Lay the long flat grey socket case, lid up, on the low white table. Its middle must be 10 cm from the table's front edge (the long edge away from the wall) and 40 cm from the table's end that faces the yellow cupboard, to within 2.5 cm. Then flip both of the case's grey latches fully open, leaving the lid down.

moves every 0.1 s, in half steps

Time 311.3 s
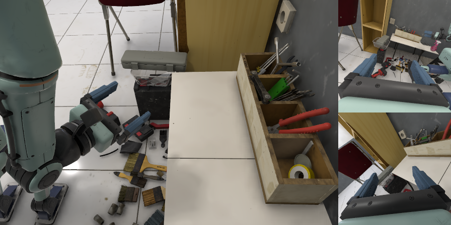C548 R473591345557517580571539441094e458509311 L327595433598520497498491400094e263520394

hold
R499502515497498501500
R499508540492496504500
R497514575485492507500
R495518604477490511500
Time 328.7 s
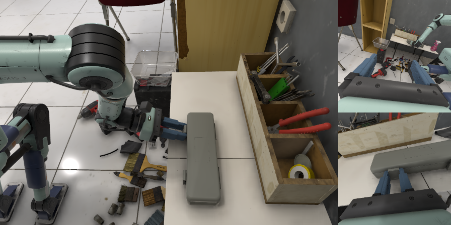C548 R505640357592540495494500400027e468552331 L327595433598520497498491400094e263520394

R492502499503500552500
R494502500503500552500
R494502500503500552500
R494500500503498552500
R494500500503498552500
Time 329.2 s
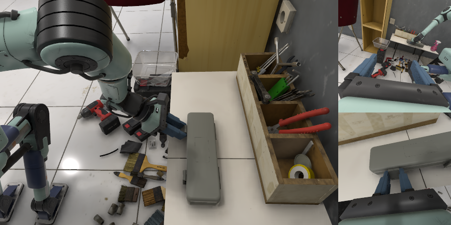C548 R503639357572569496494500400027e467536322 L327595433598520497498491400094e263520394

R492500499500498553500
R492500497500500553500
R492500497500500553500e482434526
R492500497501500551500e483442536
R494500500500500536500
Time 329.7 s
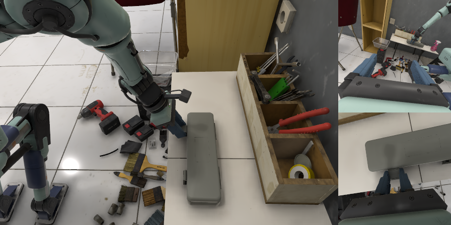C548 R502638357543590498495501400027e464521323 L327595433598520497498491400094e263520394

R496502501499500521500
hold
R498504499
hold
hold
R500500500500500500500
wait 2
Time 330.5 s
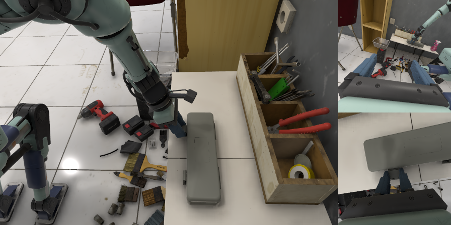C548 R502638357538593499495501400027e463518326 L327595433598520497498491400094e263520395

hold
R500502500500500500515
hold
R498504499497500501500
R500504500
hold
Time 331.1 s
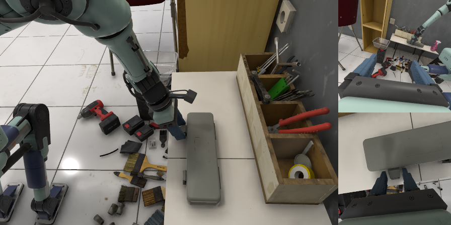C548 R502639357537593498495500400042e463519326 L327595433598520497498491400094e263520394

hold
R501502498499500496500
R501502498499500480500
R503502499498500465500
R504502499499500455500
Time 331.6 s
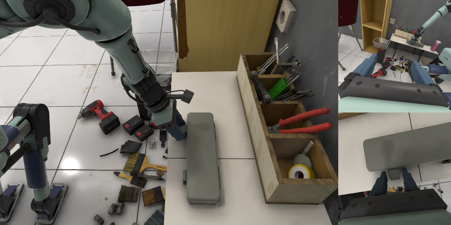C548 R502639357544590497495499400042e464521325 L327595433598520497498491400094e263520394

R506502502498500451500
R508502503499500449500
R507502505499498449500
R506502502499498449500
R506502502499498449500
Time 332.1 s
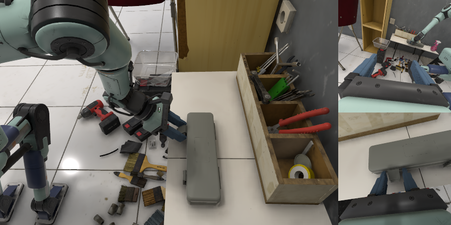C548 R504640357572569496495500400042e467533325 L327595433598520497498491400094e263520394

R506502500497500448500
R506500500497500448500e504596512
R506500500497500450500e501600498
R504500499497500454500
R503500499499500468500
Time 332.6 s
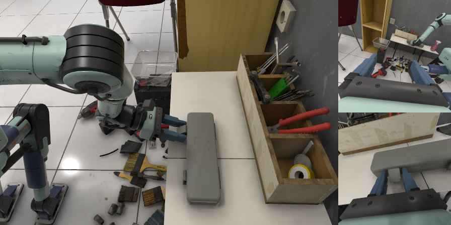C548 R505640357592540496495500400042e468552326 L327595433598520497498491400094e263520395

hold
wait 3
R500500500500500500460
R500500500500500500460
R500500500500500500460
hold
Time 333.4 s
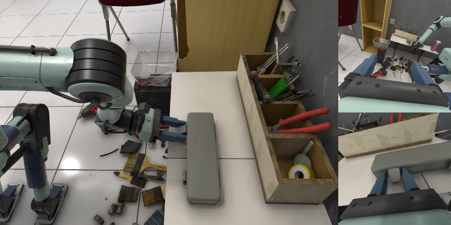C548 R505640357595532496495500400042e467556327 L327595433598520497498491400094e263520394

hold
R500500500500500500490
R500500500500500506490
R498502499500500519490
R496502499501500534500
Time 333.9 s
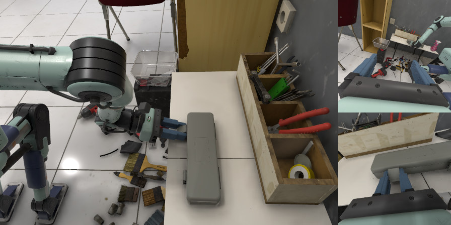C548 R505640357594535496495500400027e468555327 L327595433598520497498491400094e263520395

R496502499501500545500
R494502498502500549500
R494502498501500551500
R494502498501500551500
R494502498501500551500
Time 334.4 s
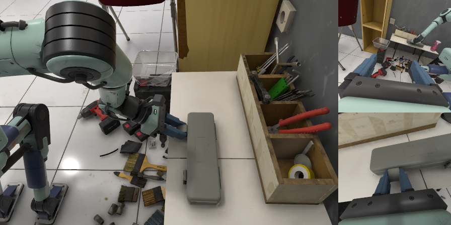C548 R504639357577564497495501400027e468538321 L327595433598520497498491400094e263520395

R494502498501500551500
R494502498501500551500e487436495
R494502498499500551500
R492502497498500552500
R494502498500500547500
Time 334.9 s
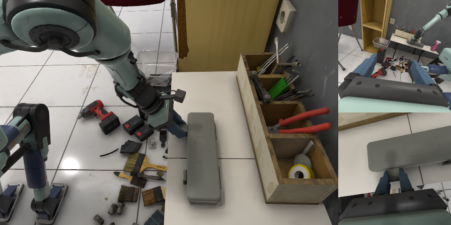C548 R503638357550586498495501400027e465524320 L327595433598520497498491400094e263520395

R496502499499500532500
R497502501500500517500
hold
R499504502501500504500
hold
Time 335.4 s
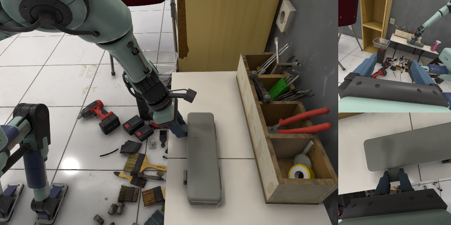C548 R502638357539592498495500400027e464520323 L327595433598520497498491400094e263520395

R499504502501500503524
hold
hold
R501500498499500502500
hold
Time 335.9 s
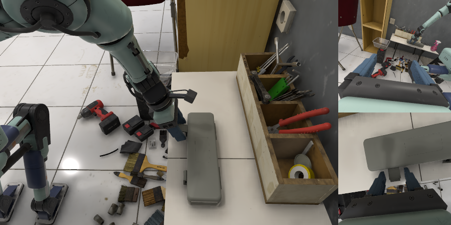C548 R502639357538593498495500400051e464520323 L327595433598520497498491400094e263520394

R500500500
R498500499
R489500500499500496500
R475496499498500487500
R460492499498500476500
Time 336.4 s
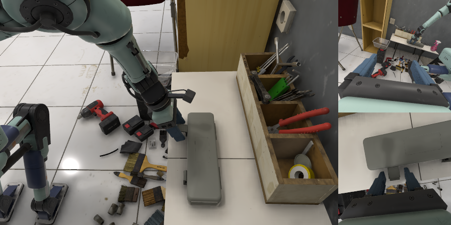C548 R501638357539592498495500400051e464520323 L327595433598520497498491400094e263520394

R449490495499502468500
R453492477499502461500
R466498452498500457500e512548462
R479504429497500454500e512562447
R488506415498500453500e511570445
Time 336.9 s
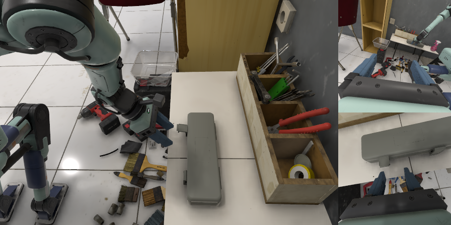C548 R493637351562579496494499400051e465526317 L327595433598520497498491400094e263520395

R490508409498500453500e509576446
R492506408498500453500
R494506409498500453500
R501506413497500454500
R509504420498498457500e489582447
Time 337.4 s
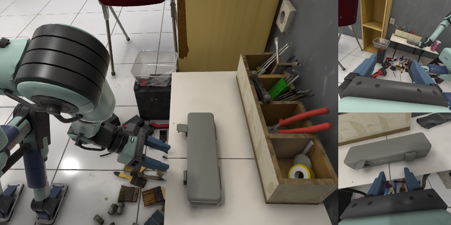C548 R491639332584554494494500400051e466542307 L327595433598520497498491400094e263520394

R519504428498498459500e484576439 Le500500500
R527502442499500461500e483566447
R533502456498500465500e485558465
R539502474498500470500e488548479
R541502485499500474500e485546476
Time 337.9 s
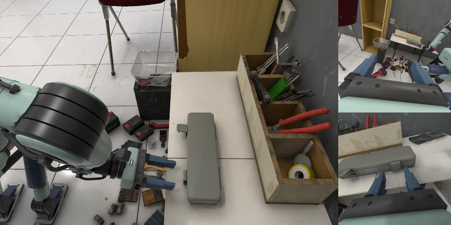C548 R497640321595530494494500400051e463555298 L327595433598520497498491400094e263520395

R541502493497500478500e488538481
R537502496499500480500
R526500499499500485500
R515500499
hold
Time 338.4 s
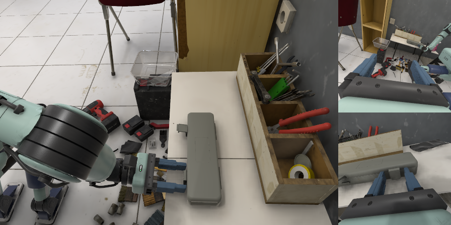C548 R503640320598517494494500400051e461562295 L327595433598520497498491400094e263520394

hold
hold
R500500500500500500460
R500500500500500500460
R500500500500500500460
R500500500500500500490
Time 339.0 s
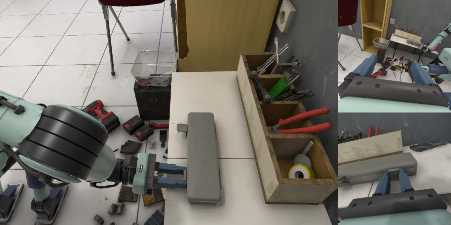C548 R504640320598517494494500400027e461562296 L327595433598520497498491400094e263520394

R500500500501500504490
R500502500501500520490
R497502501502500535500
R496504501502500547500
R494506500502500554500
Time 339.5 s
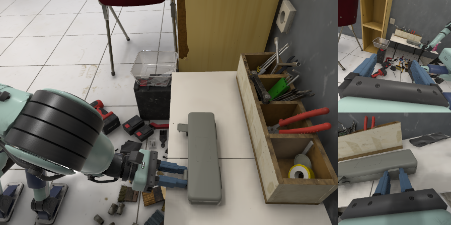C548 R503640320594535494494500400028e462554294 L327595433598520497498491400094e263520394

R492502499503500552500
R492502499503500552500
R492502499503500552500
R492502499503500552500
R492502499503500552500
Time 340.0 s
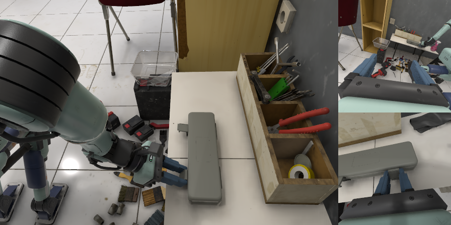C548 R502639320575566496494500400027e462533295 L327595433598520497498491400094e263520394

R492502499503500552500
R492500499503500552500
R492500497503500552500
R492502497503500552500
R494500498502500547500
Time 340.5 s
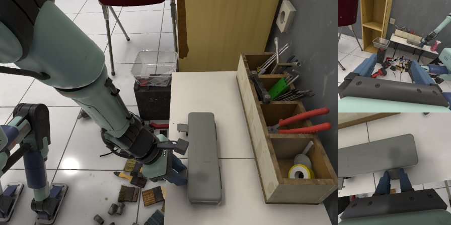C548 R501638320547588497494500400027e459516303 L327595433598520497498491400094e263520394

R496502501501500532500
hold
R498504499500500506500
hold
hold
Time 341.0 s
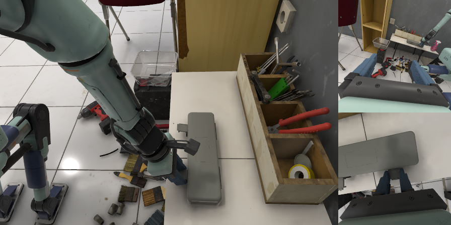C548 R501638320538593498494500400027e459512310 L327595433598520497498491400094e263520394

R500500500500500500500
hold
hold
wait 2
R502502501500500500515
R502504501
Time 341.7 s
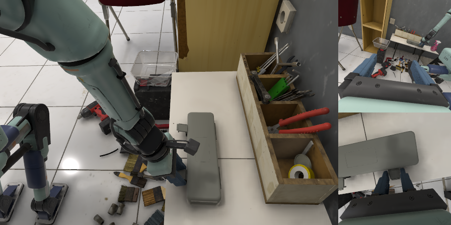C548 R500638320538593498494500400043e459512310 L327595433598520497498491400094e263520394

R500506500
hold
hold
hold
R501502498498500493500
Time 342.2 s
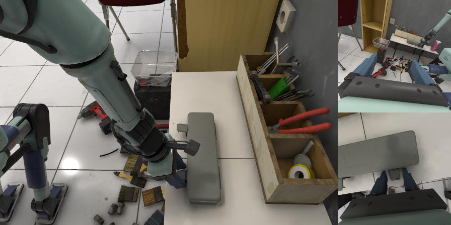C548 R500639320538593498494500400042e459513310 L327595433598520497498491400094e263520394

R503502499497500478500
R503502499496500463500
R504502499498500453500
R506500502497500448500
R508502503497500448500
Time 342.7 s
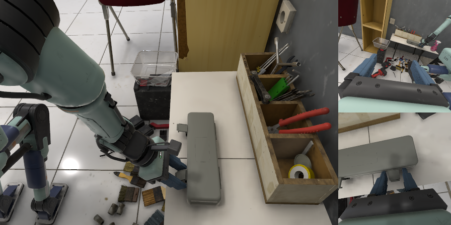C548 R501639320561579496494499400042e460520299 L327595433598520497498491400094e263520394

R506502502497500448500
R506502500497498448500
R504502499499498449500
R506500500497500450500
R506500500497500450500
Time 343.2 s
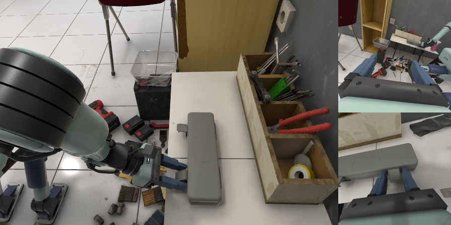C548 R503640320585553495494500400042e462539293 L327595433598520497498491400094e263520394

R506500500497500450500
R505500498498500457500
R503500499
hold
hold
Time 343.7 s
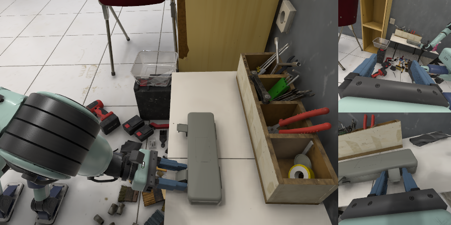C548 R503640320594533495494500400042e462553293 L327595433598520497498491400094e263520394

hold
R500500500500500500460
R500500500500500500460
R500500500500500500469
hold
R500500500499500502500
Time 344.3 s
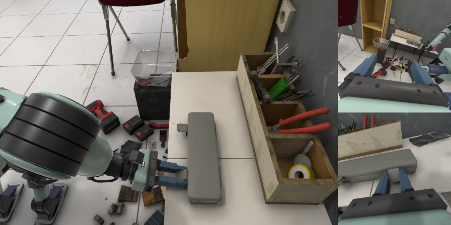C548 R503640320594533494494500400027e462553293 L327595433598520497498491400094e263520394

R500500500501500515500
R498500499502500530500
R496500501502500543500
R494500500502500549500
R494500500503500550500
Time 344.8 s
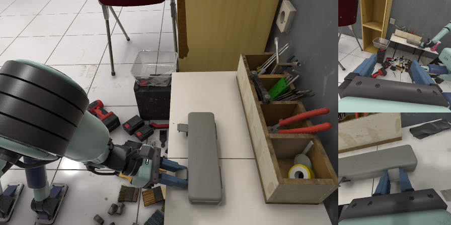C548 R503640320584554495494500400027e462542292 L327595433598520497498491400094e263520394

R494500500503500550500
R494500500502500549500
R494500500503500550500
R494500500503500552500
R494500500503500552500
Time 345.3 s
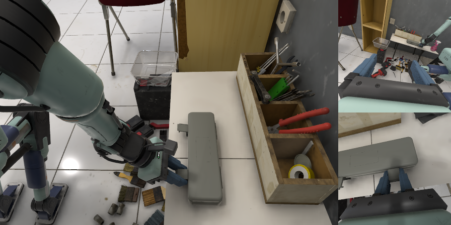C548 R502639320560580497494500400027e460523297 L327595433598520497498491400094e263520394

R494500500503500552500
R494500500502502547500
R496500501501502534500
hold
R497502501501500509500
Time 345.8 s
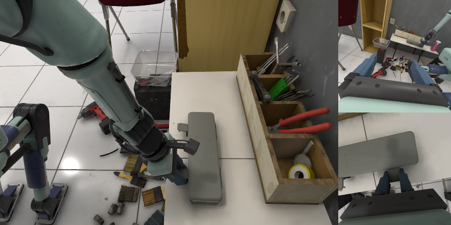C548 R501638320539592498494500400027e459513308 L327595433598520497498491400094e263520394

hold
hold
hold
R498506499499500502540
R498506499499500502540
R500504500499500502540
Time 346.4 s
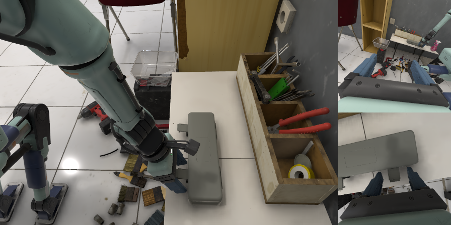C548 R501639320538592497494500400082e459513309 L327595433598520497498491400094e263520394

R500500500499500502527
hold
R500500500
hold
hold
R492498499499500496500
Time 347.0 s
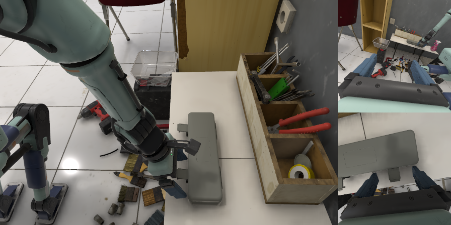C548 R501639320537593497494500400094e459513310 L327595433598520497498491400094e263520394

R478496501500498489500
R461492503499498480500
R447486506499498472500
R439480516500498464500
R439476529500500460500
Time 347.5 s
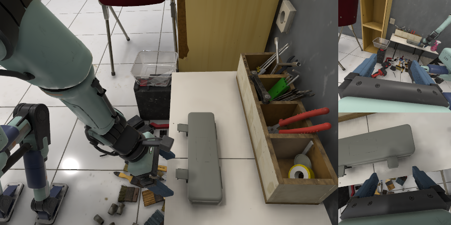C548 R492636321552585497495499400094e458514301 L327595433598520497498491400094e263520394

R441472545498500457500
R445470553499500455500
R448468556499500455500
R451470553498500457500
R459474545498500463500
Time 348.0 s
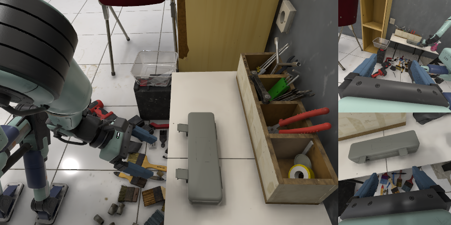C548 R481630331575566496495501400094e462528300 L327595433598520497498491400094e263520394

R466480535497500471500
R477488522498500482500
hold
hold
hold
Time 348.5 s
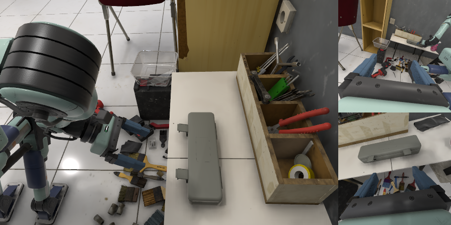C548 R477628335582558496495500400094e465538303 L327595433598520497498491400094e263520394

R500500500
hold
hold
hold
hold
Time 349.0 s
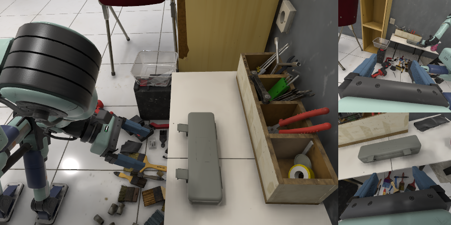C548 R477628335582558496495500400094e465538304 L327595433598520497498491400094e263520394

hold
hold
hold
hold
hold
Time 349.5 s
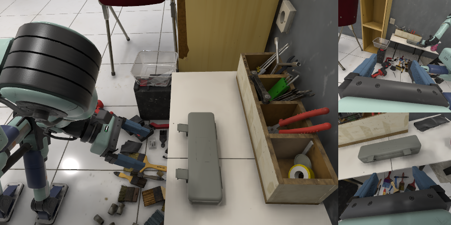C548 R477628335582558496495500400094e465538304 L327595433598520497498491400094e263520394

done
